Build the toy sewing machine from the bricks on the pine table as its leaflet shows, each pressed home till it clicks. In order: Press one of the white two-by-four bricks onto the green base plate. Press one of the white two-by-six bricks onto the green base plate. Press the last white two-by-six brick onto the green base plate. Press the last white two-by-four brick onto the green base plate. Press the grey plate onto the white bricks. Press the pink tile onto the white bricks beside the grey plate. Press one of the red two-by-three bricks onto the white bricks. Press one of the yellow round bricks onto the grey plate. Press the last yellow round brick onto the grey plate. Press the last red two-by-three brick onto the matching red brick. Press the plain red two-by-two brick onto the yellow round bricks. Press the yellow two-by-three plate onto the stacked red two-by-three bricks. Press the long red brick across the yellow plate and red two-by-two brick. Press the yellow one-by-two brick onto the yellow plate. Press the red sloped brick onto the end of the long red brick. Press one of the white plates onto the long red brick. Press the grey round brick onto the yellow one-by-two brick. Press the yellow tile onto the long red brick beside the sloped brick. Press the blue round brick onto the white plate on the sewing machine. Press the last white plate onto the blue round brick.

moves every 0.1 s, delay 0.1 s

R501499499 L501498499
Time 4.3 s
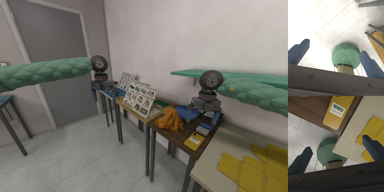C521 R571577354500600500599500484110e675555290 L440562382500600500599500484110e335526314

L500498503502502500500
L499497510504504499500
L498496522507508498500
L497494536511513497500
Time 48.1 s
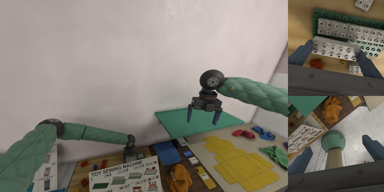C521 R571577353500600500599500484110e674554289 L470708399500600500598500518094e371589351

hold
hold
L499503499
L499508499
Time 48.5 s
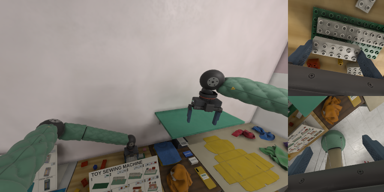C521 R571577353500600500599500484110e675554289 L471709399500600500598500521094e371590352

L499510499
L499509500
L499506500
L499503500
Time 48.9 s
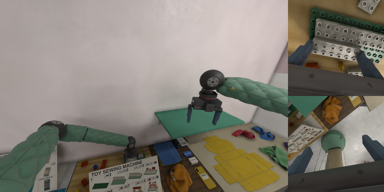C521 R571577353500600500599500484110e675554289 L470713399500600500598500521094e372592351

L499501500
L500502500
L500504499
L500505499
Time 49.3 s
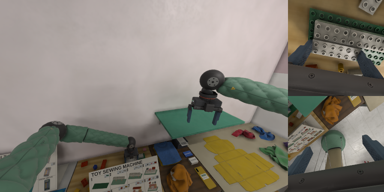C521 R571577353500600500599500484110e675554289 L471715399500600500598500521094e373593352

L499506499
L499509499
L499512499
L499514499
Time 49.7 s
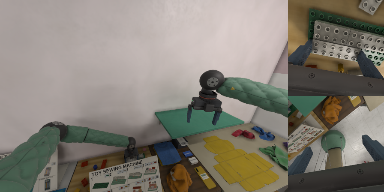C521 R571577353500600500599500484110e675555290 L471715400500600500598500521094e373594353

L499517499
L499518499e510510503
L499516499
hold
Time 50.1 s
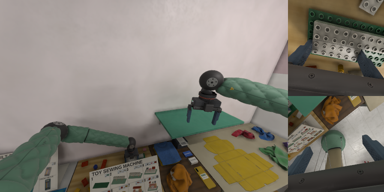C521 R571577354500600500599500484110e674555291 L471716401500600500598500521094e374594354

hold
L499508499
L499500499
L499499499
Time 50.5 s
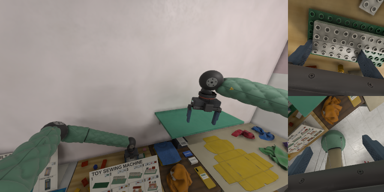C521 R571577354500600500599500484110e674555291 L470716401500600500598500521094e374594353

L499498498500500500510
L499498497500500500506
hold
hold
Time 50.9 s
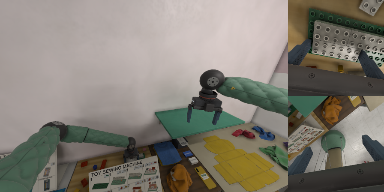C521 R571577353500600500599500484110e675554288 L470716399500600500598500521104e373593351

L500497499
L500491499
L502484498500503500500
L507480495500512500500e506489506
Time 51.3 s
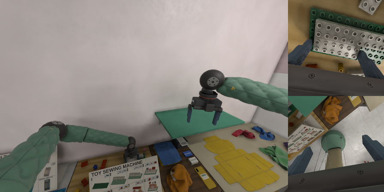C521 R571577353500600500599500484110e675554289 L471713399500600500598500520100e373593352

L514480490500522500500
L520484487500529500500
L521492486500533500460
L522496487500534500460e522498512
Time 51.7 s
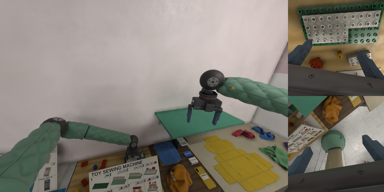C521 R571577353500600500599500484110e675554289 L477706395500600500599500485100e374588354

L522498487500533500460e523498512
L522499486500533500460e522499511
L521501485499534500468e524501511
L520502487500533500500e525501511
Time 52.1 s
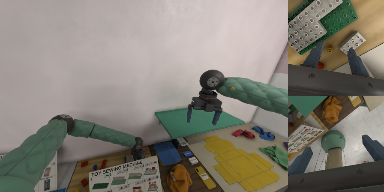C521 R571577353500600500599500484110e674554289 L487706390500600500579500438044e381586358

L520503487500531500500
L516508489500524500500
L510510493500516500500
L504507496500508500500
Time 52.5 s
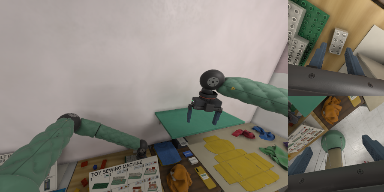C521 R571577353500600500599500484110e674554289 L495709385500600500548500412041e389586362

hold
hold
hold
hold
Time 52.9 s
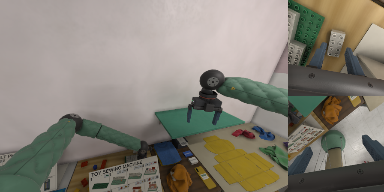C521 R571577353500600500599500484110e674554289 L495710385500600500544500410041e391587362

L499502500
L499506500
L499508499
L499508499
hold
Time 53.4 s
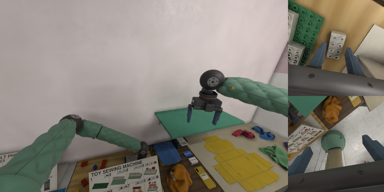C521 R571577353500600500599500484110e674554289 L495713385500600500544500410041e391589362

L498501499
L498499499500500500470
L499499499
hold
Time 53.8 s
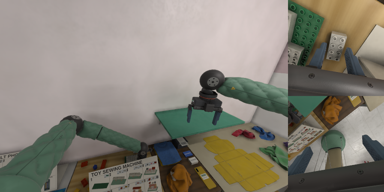C521 R571577353500600500599500484110e674554289 L495714385500600500544500410041e392590362

hold
hold
hold
L499491499
L498484501500501500500e501492502
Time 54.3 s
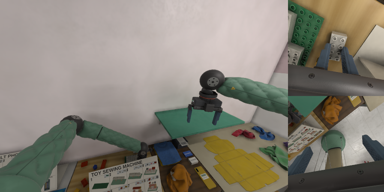C521 R571577353500600500599500484110e674554289 L495714385500600500544500410024e392590362

L496478510500504500500e501486503
L493476521500509500500
L491483532500513500500
L490493537500515500500
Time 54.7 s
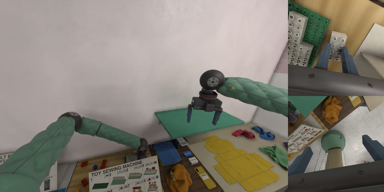C521 R571577353500600500599500484110e674554289 L494706390500600500538500407024e390583362

L491499531500512499500
L494502518501507499500
L497502507e509503503
L499499501e509502503
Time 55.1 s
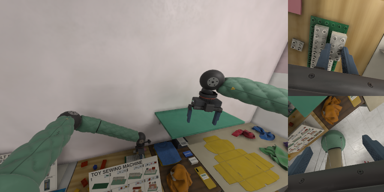C521 R571577353500600500599500484110e674554288 L490706402500600500522500402024e390583362

hold
hold
L500504500
L500508501
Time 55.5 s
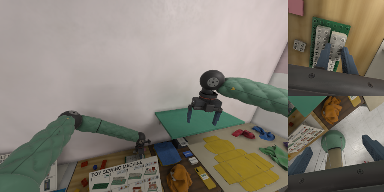C521 R571577353500600500599500484110e674554289 L490706403500600500521500402024e391582363

L500510500
L499509500500500500500
L497506500
L496503500
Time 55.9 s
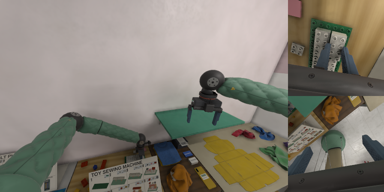C521 R571578353500600500599500484110e674554288 L491710404500600500521500402024e392585362

L497502500
L499502499
hold
L499500499
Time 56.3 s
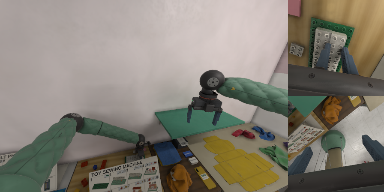C521 R571577353500600500599500484110e674554289 L490712404500600500521500402024e392586362

hold
hold
L499499499500500500510
L499499499500500500506
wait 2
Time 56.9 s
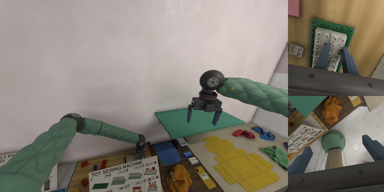C521 R571578353500600500599500484110e674554289 L490712404500600500521500402034e392587362

L499498499
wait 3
L499496499
L499494499500500500483
L500495499
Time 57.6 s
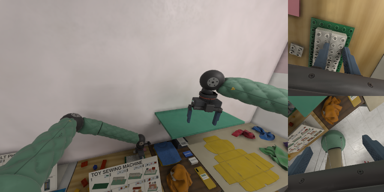C521 R571577353500600500599500484110e674554289 L490712404500600500521500402030e392586362

L500497499
hold
L499499499
L499501499
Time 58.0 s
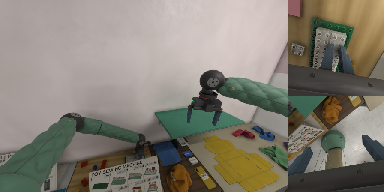C521 R571577353500600500599500484110e674554289 L490711404500600500521500402013e392586362

L499502499
L499503498
L499504499
L499507499
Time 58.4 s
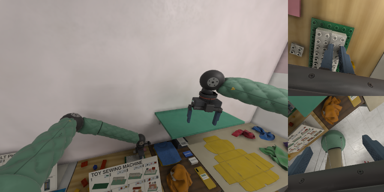C521 R571577353500600500599500484110e674554289 L490711404500600500521500402013e392586362

L499509499e509507502
L499511499
L498513499
L498513499
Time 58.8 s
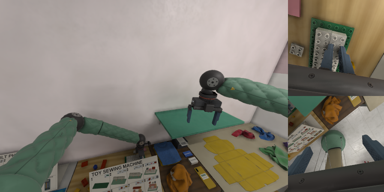C521 R571577353500600500599500484110e674555290 L490712405500600500521500402013e393586364

hold
hold
L498505498
L498499498
L499492498
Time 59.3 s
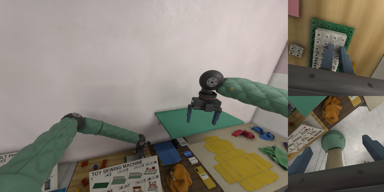C521 R571577354500600500599500484110e674555290 L490712405500600500521500402013e393586364

L497485497
L489480491500503500500
L479481483500506500528e483488495
L468486476500509500500e473489490
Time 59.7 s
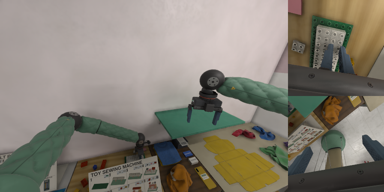C521 R571577352500600500599500484110e674554288 L488707402500600500519500402013e389583361

L458493470500511500500e466493485
L454500468500513500500e464497482
L455501468500513500500e465496481
L454502467500513500500e464495479
